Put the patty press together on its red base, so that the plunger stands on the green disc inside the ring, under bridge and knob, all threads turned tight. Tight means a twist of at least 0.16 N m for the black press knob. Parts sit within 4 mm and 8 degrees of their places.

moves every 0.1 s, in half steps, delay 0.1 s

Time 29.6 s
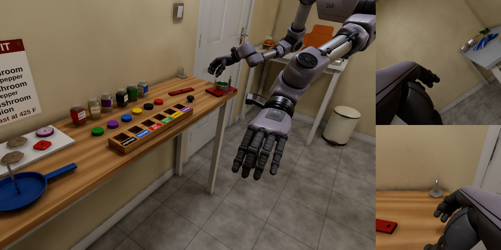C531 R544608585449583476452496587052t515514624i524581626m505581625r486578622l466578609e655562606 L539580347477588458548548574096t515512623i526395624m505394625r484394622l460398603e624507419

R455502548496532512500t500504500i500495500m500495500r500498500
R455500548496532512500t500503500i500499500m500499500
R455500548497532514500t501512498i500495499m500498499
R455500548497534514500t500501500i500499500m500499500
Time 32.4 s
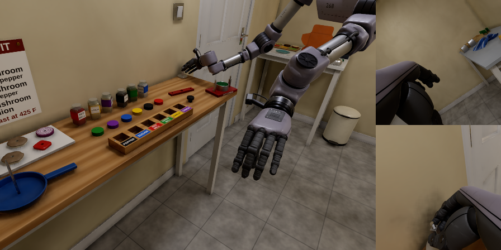C531 R504616619424564511514500599010t515533625i521558626m505558626r488557622l470558609e613563593 L539580347477588458548548574096t515512623i526395624m505394625r484394622l460398603e624507419

Rt500502499i500498499m500499499r500495500l501495500
Rt501511496i500495497m500498498
R500500500t502520493i499491496m500496498
Rt503524490i499488495m500494497
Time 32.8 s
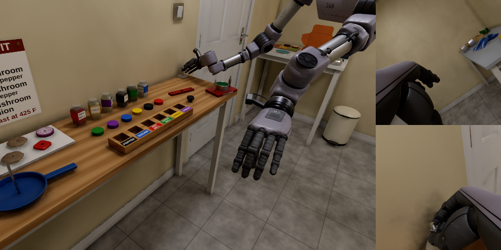C531 R504616619424564511514500599008t515535624i521557625m505558625r489552622l471553609e613563593 L539580347477588458548548574096t515512623i526395624m505394625r484394622l460398603e624507419

Ri499487495m500493497
Rt503522491m500491496r500499500
Rt503521492i499486495
R500498500
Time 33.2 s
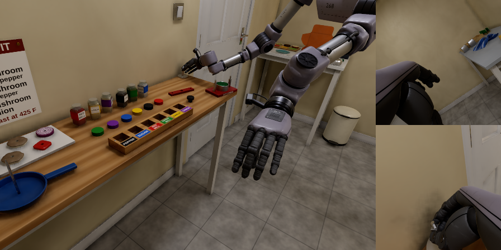C531 R504616619424564511514500599007t514536623i521557625m505558626r489552622l471553609e613563593 L539580347477588458548548574096t515512623i526395624m505394625r484394622l460398603e624507419

R500484500
R502466499
R512444490500492500500
R528434477500482500500
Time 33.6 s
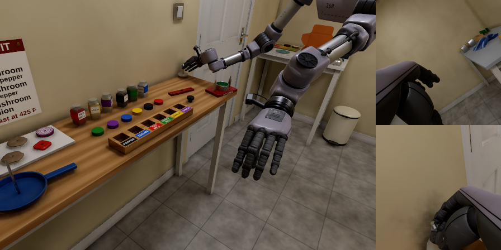C531 R505609617424564509512500599007t514536624i521557626m505558626r489551622l471553609e616562597 L539580347477588458548548574096t515512623i526395624m505394625r484394622l460398603e624507419

R552450459500474500500
R568470444500468500500
R576488436498464501500t505521492
R576494436498464501500
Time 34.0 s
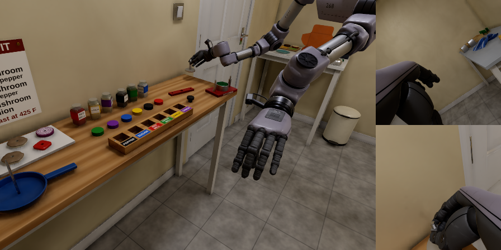C531 R516602608424565495493500600007t514536624i521557626m505558626r489551622l471553609e629561606 L539580347477588458548548574096t515512623i526395624m505394625r484394622l460398603e624507419

R577496435500464500500
R578498433500464500500
R576496434500462500500
R576496434498462501500
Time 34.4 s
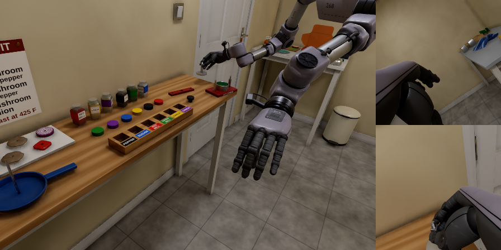C531 R535600591429565473464500593007t515536624i521557626m505558625r489551622l471553609e651558614 L539580347477588458548548574096t515512623i526395624m505394625r484394622l460398603e624507419

R576498436498464501500
R574498435497464499500
R573498436499466498500
R569500438500470500500
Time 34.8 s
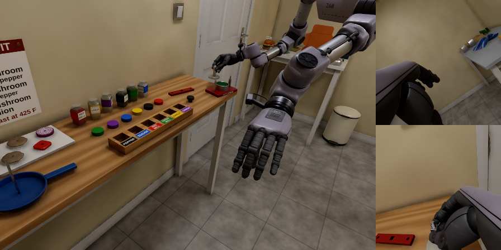C531 R552599576438565455441500581007t515536624i521557626m505558625r489551622l471553609e667554614 L539580347477588458548548574096t515512623i526395624m505394625r484394622l460398603e624507419

R553508453498480501500
R531512470498490501500
R515510486
hold
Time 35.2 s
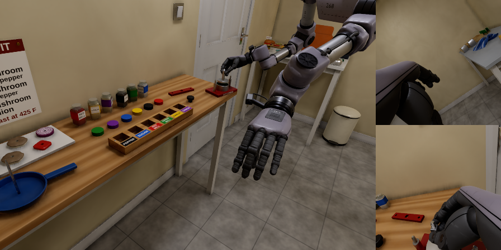C531 R560601569442564449434500575007t515536624i521557626m505558625r489551622l471553609e674554610 L539580347477588458548548574096t515512623i526395624m505394625r484394622l460398603e624507419

hold
hold
R497506499504502502500
R497514499506504506500
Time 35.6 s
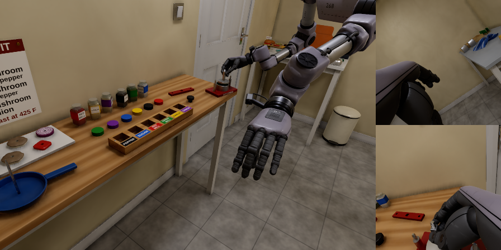C531 R560602569442564450434499575007t515536624i521557626m505558625r489551622l471553609e675554608 L539580347477588458548548574096t515512623i526395624m505394625r484394622l460398603e624507419

R499518498
R500520500
R499520503
R500518500
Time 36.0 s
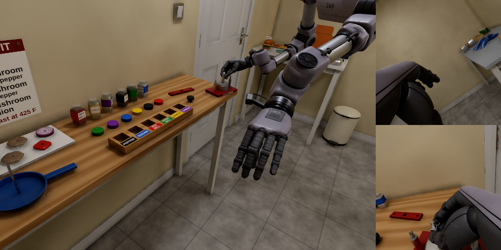C531 R560606569440564452435497576007t515536624i521557626m505558625r489551622l471553609e674555607 L539580347477588458548548574096t515512623i526395624m505394625r484394622l460398603e624507419

R500516500
R500514500
hold
R500502500
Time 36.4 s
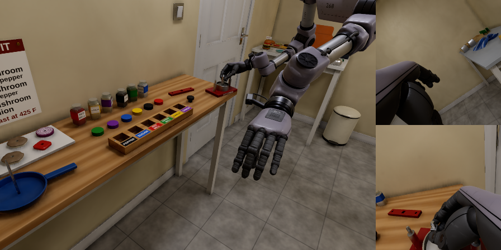C531 R560609569440564452435497576007t515536624i521557626m505558625r489551622l471553609e674556606 L539580347477588458548548574096t515512623i526395624m505394625r484394622l460398603e624507419

hold
hold
Rt502516495i499489496m500493497
R501502502t501505499i500496499m500498499
Rt500499500i500501500m500501500
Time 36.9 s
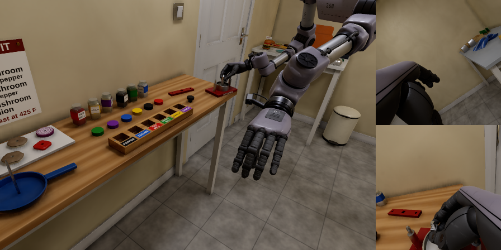C531 R560609569440564452435497576007t515535624i521557626m505558625r489551622l471553609e674556606 L539580347477588458548548574096t515512623i526395624m505394625r484394622l460398603e624507419

R500500500r500501500l500501500
Ri500501500m500501500r500502500l500502500
R500498500t500500499i500501500m500501500r500502500
Rt500498500i500503500m500503500r500504500l499504500
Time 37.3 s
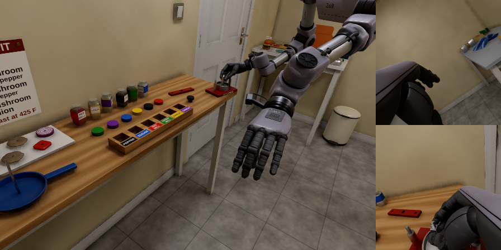C531 R560609569440564452435497576011t515534624i522559626m505560626r489553622l470554609e674556606 L539580347477588458548548574096t515512623i526395624m505394625r484394622l460398603e624507419

R500494500t500493500i501507500m500506500r499508500l499505500
R497480499t500490500i501509499m500509499r499510499l498509500
R491466497502500499500t500489500i501510499m500510499r499513500l497513500
R461460492506502494500t500489500i501511500m500511500r499515500l496517500
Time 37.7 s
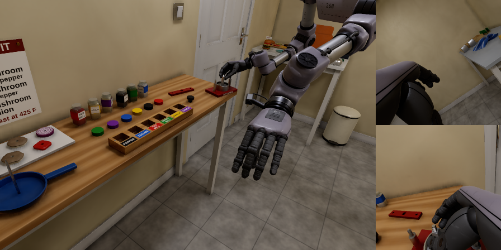C531 R559605569440564452435497576030t515524624i522569625m505569625r488564621l468564609e674556606 L539580347477588458548548574096t515512623i526395624m505394625r484394622l460398603e624507419

R431462485511504488500t500489500i501511500m500511500r499512500l497515500
R411476477517504479500t500491500i501509500m500509500r499512500l498512500
R408490476520502472500r499508500
R407494475521502470500
